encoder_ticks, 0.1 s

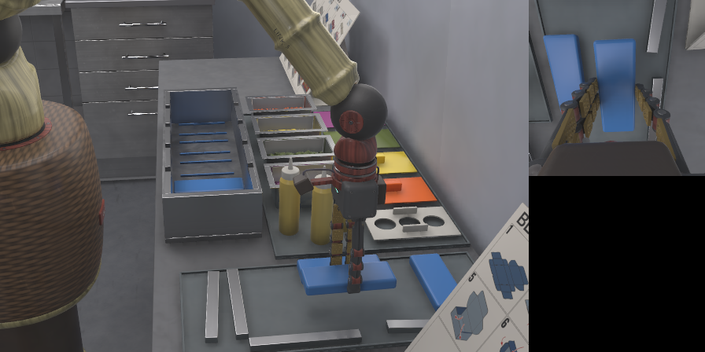R joints 27 41 22 75 0 41 -30, 643 -306 80, 1 -1 -100, 6 -100 1, 55. Torso joints 351. Base. Camera 424 -1225 749, 8 88 -47, 100 -8 1
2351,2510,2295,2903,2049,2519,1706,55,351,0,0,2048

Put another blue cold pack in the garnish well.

2335,2435,2292,2953,2048,2551,1723,50,351,0,0,2048
